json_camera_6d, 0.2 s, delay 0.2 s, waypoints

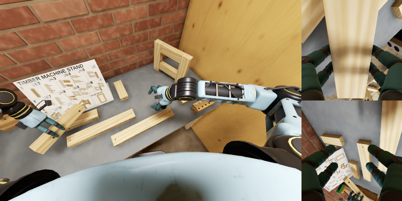R 19 -8 551, -47 13 87, 21 98 -4, 55, tips 19 -36 131, 19 35 131, -19 35 131, -19 -35 131. L -471 143 514, 24 67 70, 90 12 -42, 56, tips 18 35 130, 19 -37 131, -19 -37 131, -19 35 131. Base. Camera 1448, 0 -51 -86
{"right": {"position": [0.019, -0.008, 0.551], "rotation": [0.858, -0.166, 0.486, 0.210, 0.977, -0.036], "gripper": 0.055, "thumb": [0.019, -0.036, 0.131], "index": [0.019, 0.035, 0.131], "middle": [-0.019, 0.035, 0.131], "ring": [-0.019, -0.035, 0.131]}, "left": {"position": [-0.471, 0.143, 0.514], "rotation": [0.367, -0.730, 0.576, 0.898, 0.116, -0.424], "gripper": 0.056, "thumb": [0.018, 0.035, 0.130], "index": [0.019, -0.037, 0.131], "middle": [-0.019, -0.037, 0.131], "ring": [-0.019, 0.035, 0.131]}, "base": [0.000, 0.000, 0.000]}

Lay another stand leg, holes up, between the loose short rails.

{"right": {"position": [-0.011, -0.010, 0.563], "rotation": [0.707, -0.419, 0.570, 0.365, 0.906, 0.214], "gripper": 0.056, "thumb": [0.019, -0.036, 0.131], "index": [0.019, 0.035, 0.131], "middle": [-0.019, 0.036, 0.132], "ring": [-0.019, -0.035, 0.131]}, "left": {"position": [-0.364, 0.103, 0.523], "rotation": [0.517, -0.613, 0.598, 0.782, 0.055, -0.621], "gripper": 0.040, "thumb": [0.018, 0.015, 0.126], "index": [0.019, -0.002, 0.121], "middle": [-0.019, -0.003, 0.122], "ring": [-0.019, 0.003, 0.122]}, "base": [0.000, 0.000, 0.000]}
